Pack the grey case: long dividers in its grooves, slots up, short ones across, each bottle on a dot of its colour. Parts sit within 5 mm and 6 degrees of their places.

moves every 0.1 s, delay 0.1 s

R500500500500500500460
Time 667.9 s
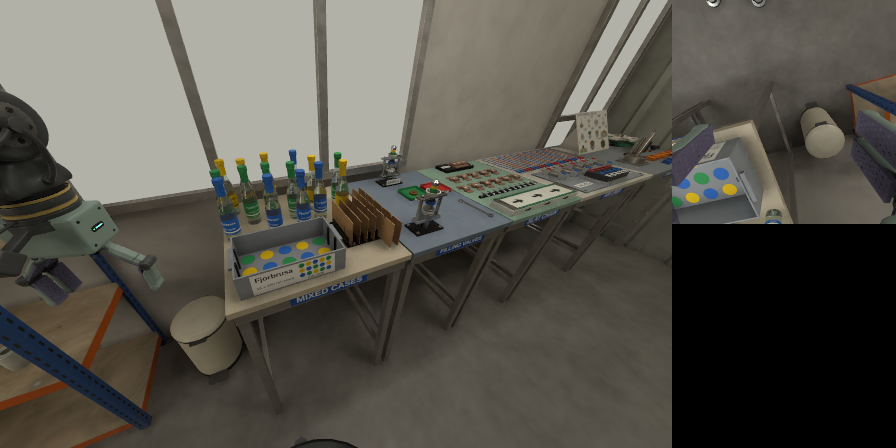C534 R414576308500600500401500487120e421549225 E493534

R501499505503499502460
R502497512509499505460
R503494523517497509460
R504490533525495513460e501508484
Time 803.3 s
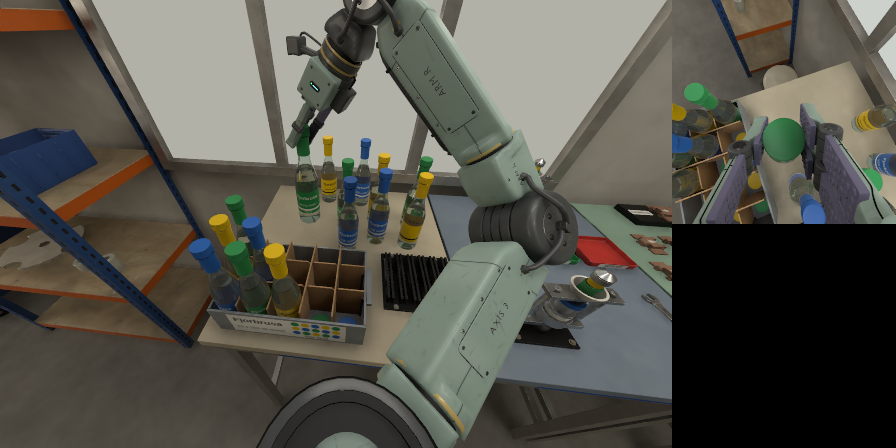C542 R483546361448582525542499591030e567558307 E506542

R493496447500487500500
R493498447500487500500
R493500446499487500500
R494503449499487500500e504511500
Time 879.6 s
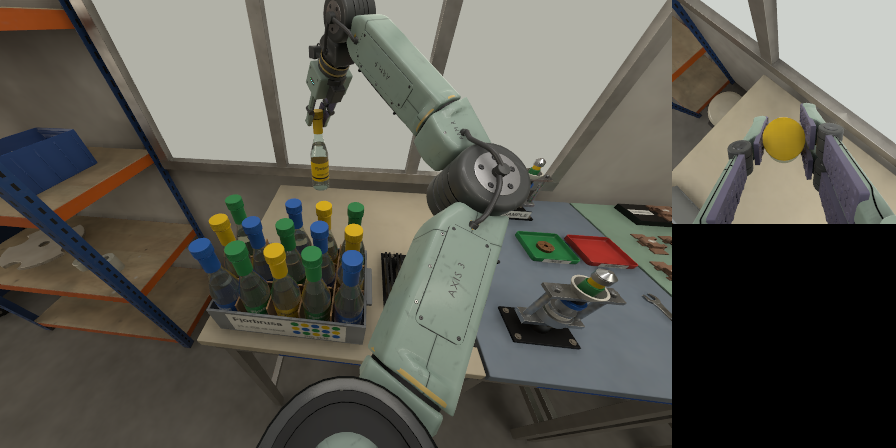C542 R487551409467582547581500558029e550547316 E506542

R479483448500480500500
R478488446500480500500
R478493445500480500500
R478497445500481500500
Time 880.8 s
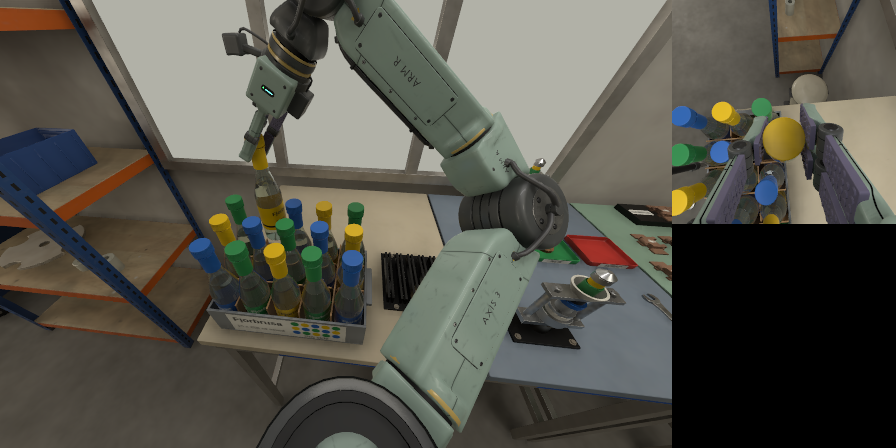C542 R465546345444582510517500599029e562553309 E506542

R499504484500494500500
hold
R500500499
hold
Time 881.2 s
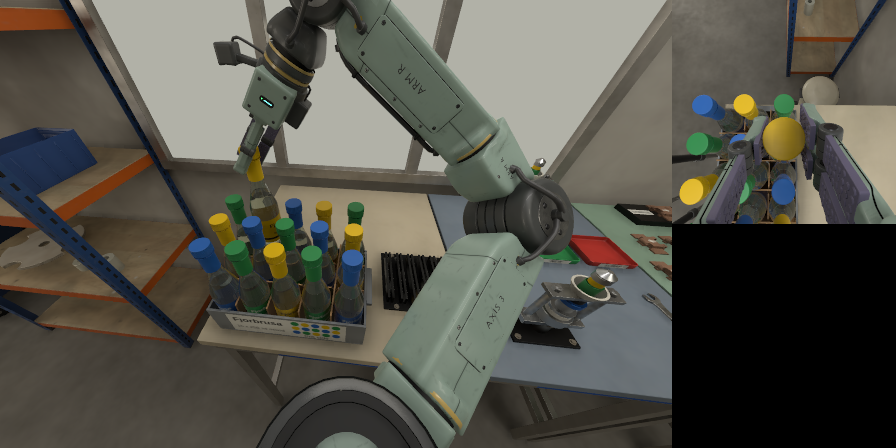C542 R465547339443582506510500600029e564555308 E506542

hold
R500503499
R501507499499500500500
R501512499
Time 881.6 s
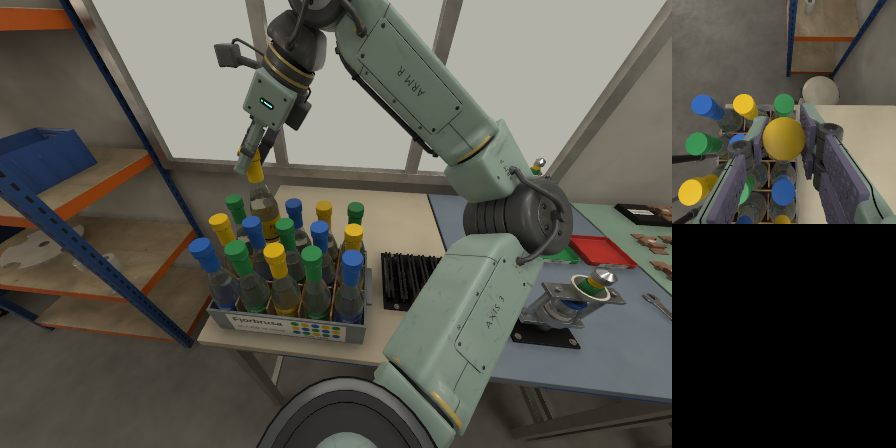C542 R465549339443582506510500600029e564555308 E506542

R501517500
R501525500
R501532500
R500537500
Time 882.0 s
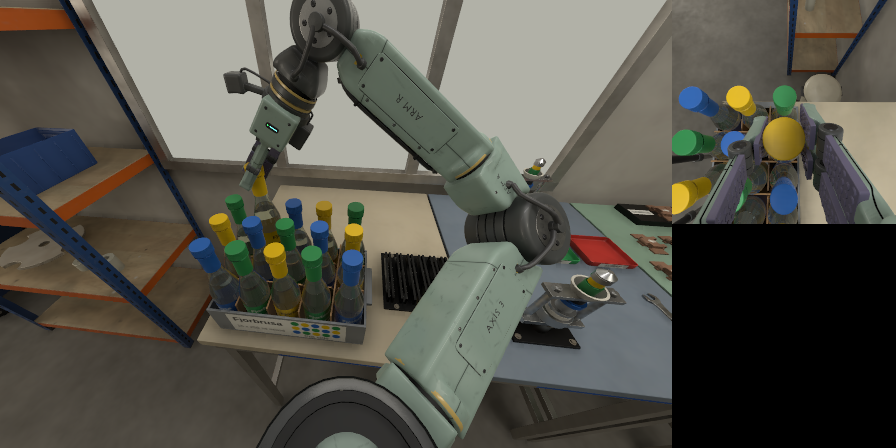C542 R465557339443582505510500600029e566560308 E506542

R500536499
R501530499
R501521499
R501514500
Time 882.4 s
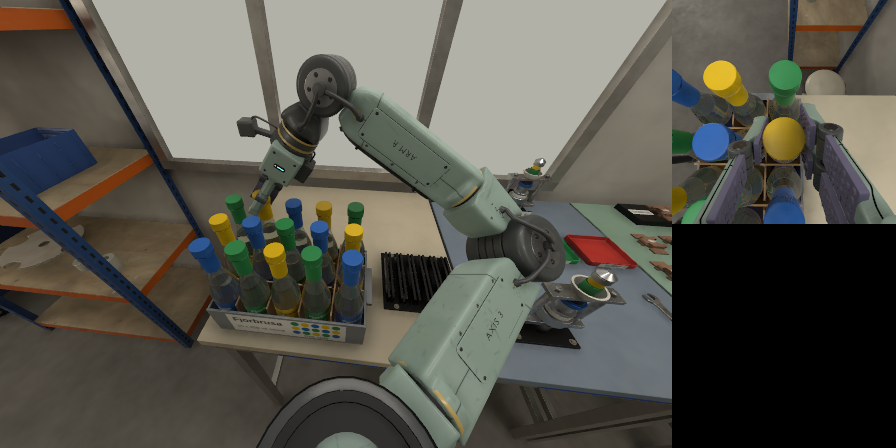C542 R465571339443582505510500600029e570569307 E506542

R500510500
hold
hold
R501501500
hold
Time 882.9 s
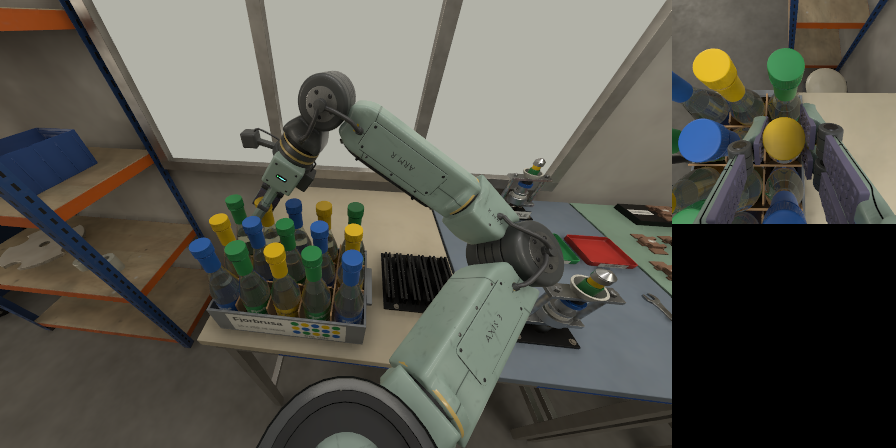C542 R465575339443582505510500600029e571572307 E506542

R500499500
hold
hold
hold
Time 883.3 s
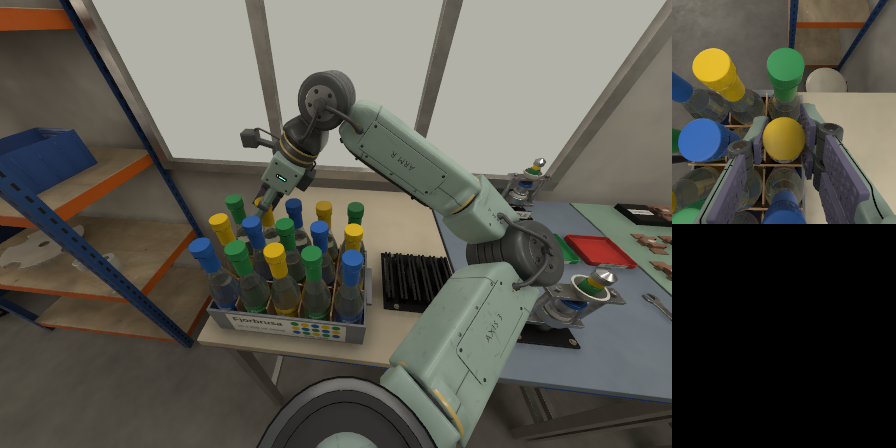C542 R465575339443582505510501600029e571572307 E506542

R500500500500500500516
hold
hold
hold
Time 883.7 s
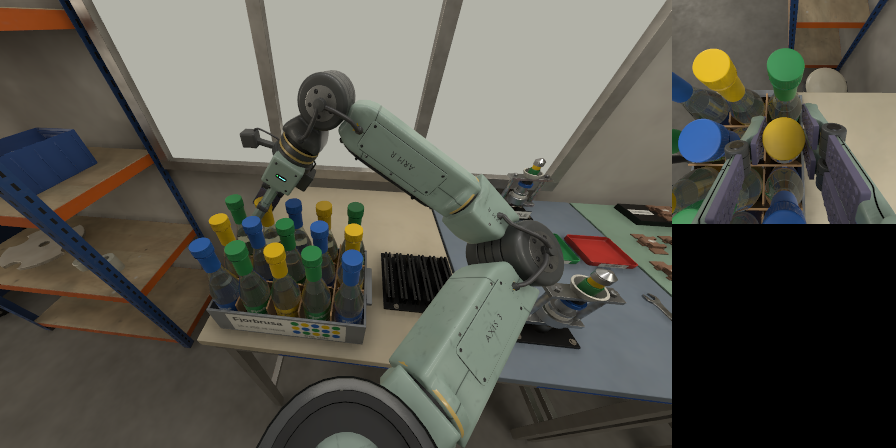C542 R465575339443582505510500600037e571572307 E506542

hold
R500496500
R500489500
R500475500500501500500
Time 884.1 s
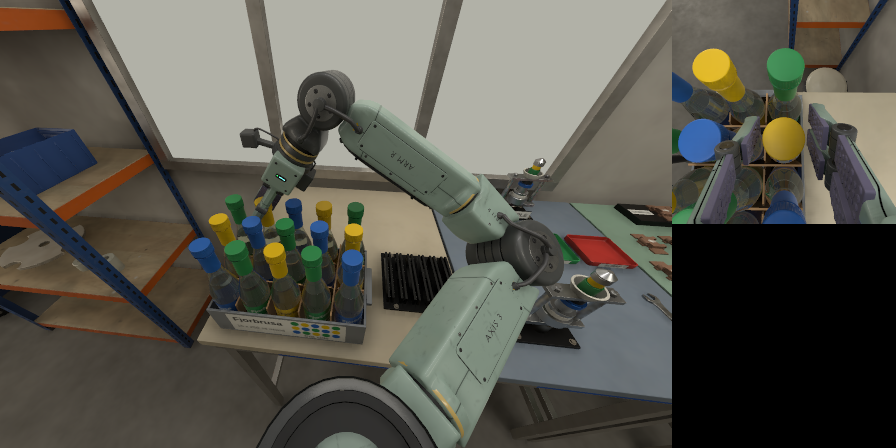C542 R465574339443582505510501600046e571572307 E506542

R501463500500502500500
R504453500500503500500
R508449500500505500500
R521459500500506500500
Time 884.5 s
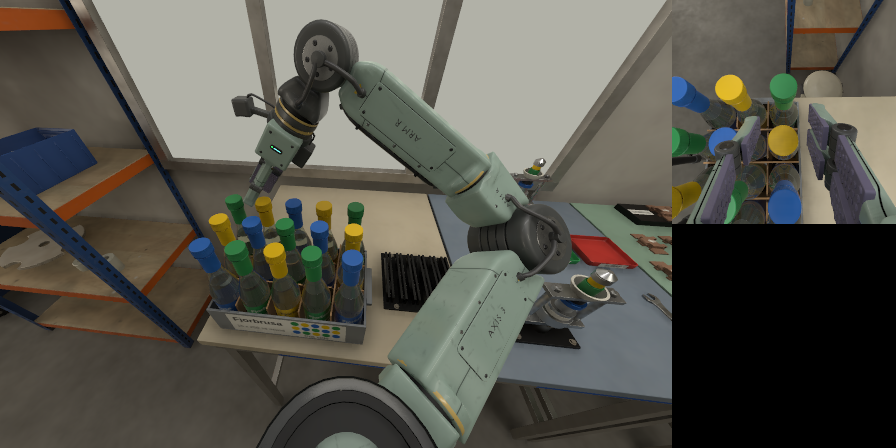C542 R466560339443582507512501599046e568562307 E506542

R535471501500506500500
R548485502500506500500
R554494503500506500500
R556499502500506500500
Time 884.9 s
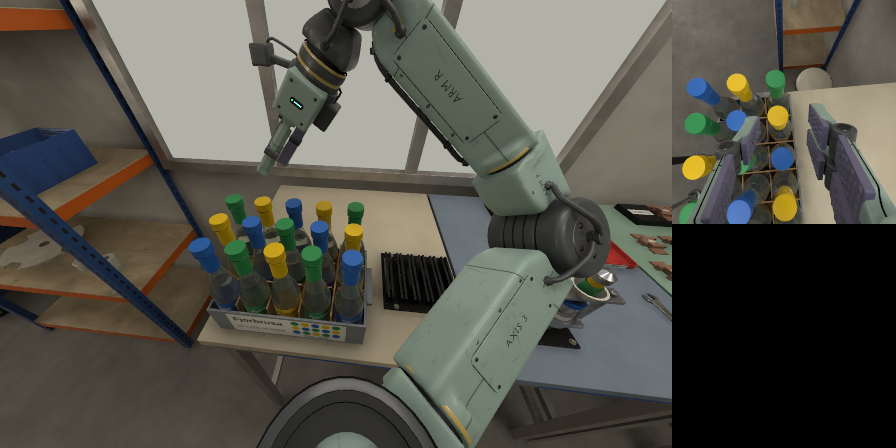C542 R478547340444582512521500598046e572557301 E506542

R556501502500505500500
R558501502500505500500e523507465
R556501502500505500500e520501463
R558500502500506499500e519495456
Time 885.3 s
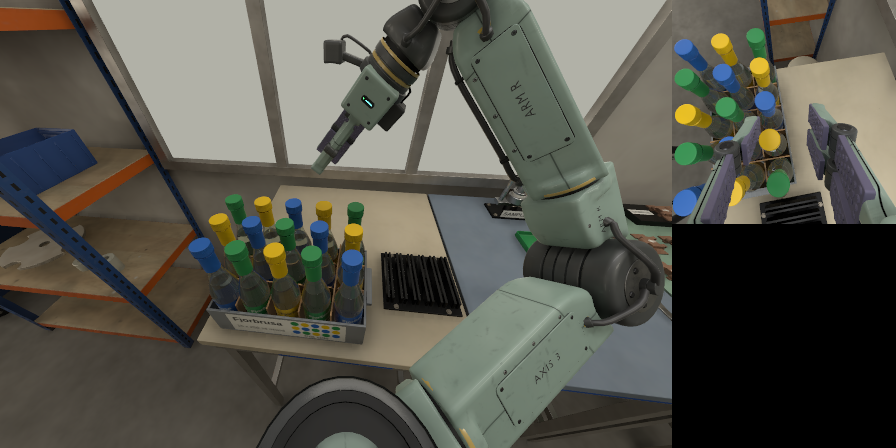C542 R501547341444582516528500596046e582562289 E506542

R556501501500506499500e515493457
R558500502500506499500e512490458
R556500502500505500500e508492465
R555500502500505500500e505490468
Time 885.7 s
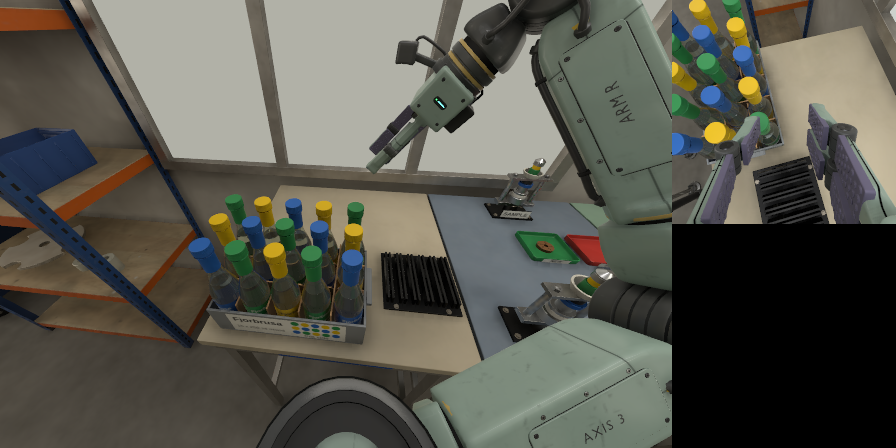C542 R525547342446582521536500593046e589560272 E506542

R549501501500505499500e503494477
R538500501500504499500e502497487
R524501501e501497491
R512500501500501500500e500496493
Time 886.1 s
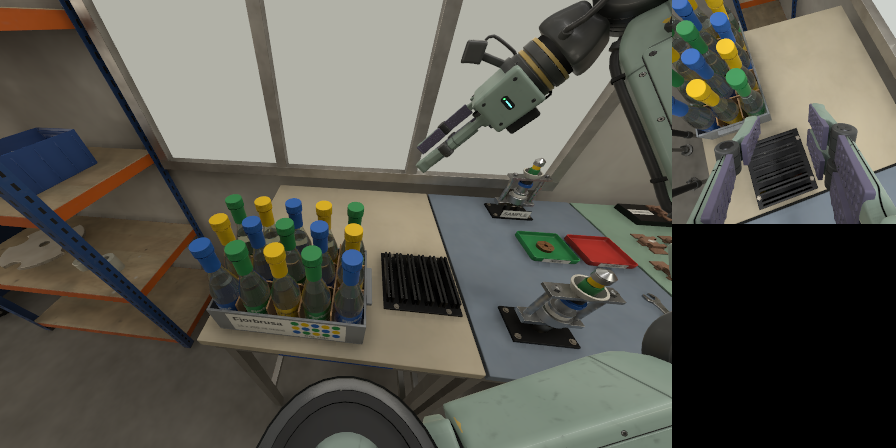C542 R545547342448582524542500591046e590558262 E506542

Re499496496
R500500501
hold
hold
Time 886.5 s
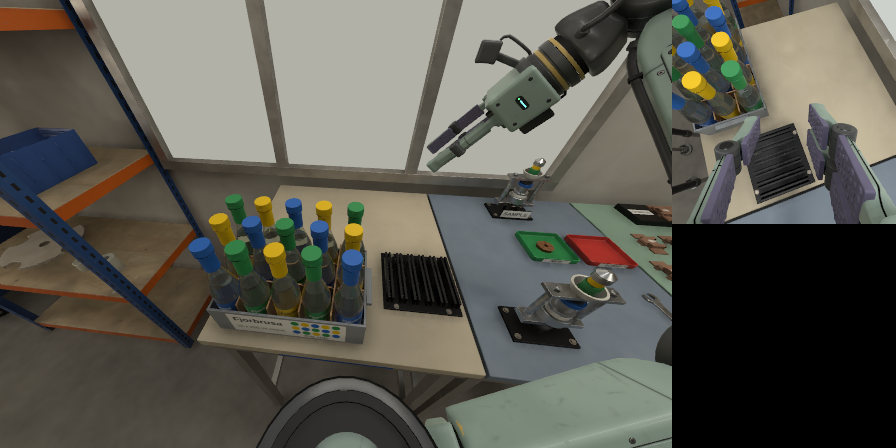C542 R548547343448582525543500590046e590557260 E506542

hold
hold
hold
hold
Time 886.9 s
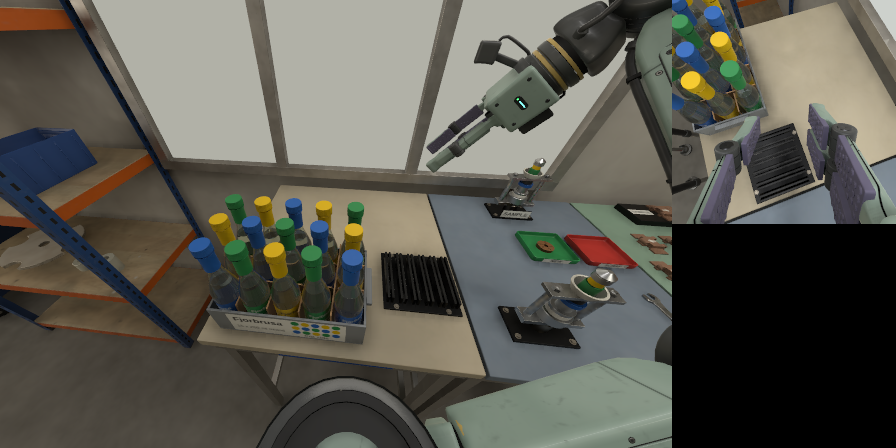C542 R548547343448582525543500590046e590557260 E506542

hold
hold
hold
hold
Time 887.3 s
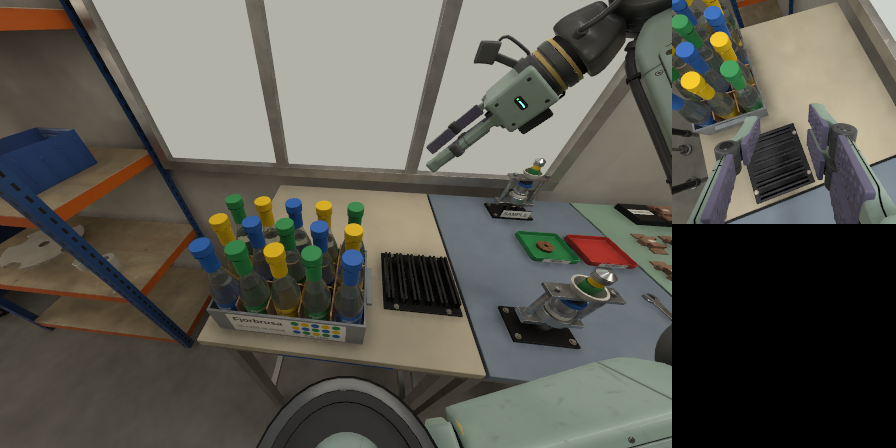C542 R548547343448582525543500590046e590557260 E506542

done
